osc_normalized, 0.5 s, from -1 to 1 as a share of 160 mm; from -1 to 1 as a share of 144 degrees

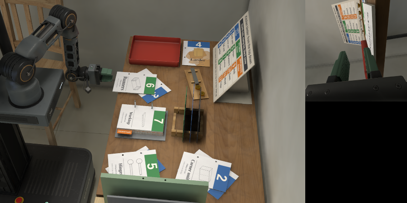R 384 275 46, 100 1 0, 0 0 -100, 32. Base. Camera 769 -1220 1464, -8 68 -73, 99 11 0

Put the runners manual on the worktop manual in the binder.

[0.098, -0.011, -0.215, -0.002, 0.002, -0.004, 0.32, 0.000, 0.000, 0.000]
